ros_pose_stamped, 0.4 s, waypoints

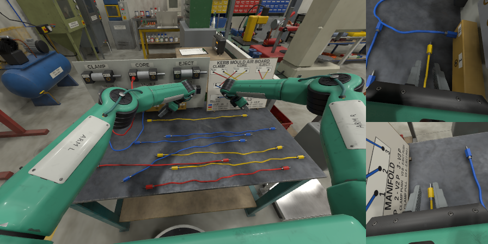R 728 -452 868, 4 -70 -71, -100 -6 1, 26. L 730 61 867, 1 70 -71, 100 -1 0, 26. Base. Head -6 44. Camera 139 -10 1364, 71 -7 -70, -10 -100 0
right_pose: {position: {x: 0.7285, y: -0.4518, z: 0.8679}, orientation: {x: 0.674, y: -0.632, z: 0.275, w: 0.264}}
right_gripper: {position: 0.0256}
left_pose: {position: {x: 0.7301, y: 0.0610, z: 0.8673}, orientation: {x: -0.657, y: -0.651, z: -0.270, w: 0.268}}
left_gripper: {position: 0.0256}
base: {forward: 0.0000, left: 0.0000, turn_left: 0.000}
head: {pan: -0.099, tilt: 0.768}

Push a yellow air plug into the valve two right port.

right_pose: {position: {x: 0.7236, y: -0.4514, z: 0.8365}, orientation: {x: 0.674, y: -0.632, z: 0.275, w: 0.264}}
left_pose: {position: {x: 0.7301, y: 0.0609, z: 0.8672}, orientation: {x: -0.657, y: -0.651, z: -0.270, w: 0.269}}
base: {forward: -0.0002, left: 0.0000, turn_left: 0.000}
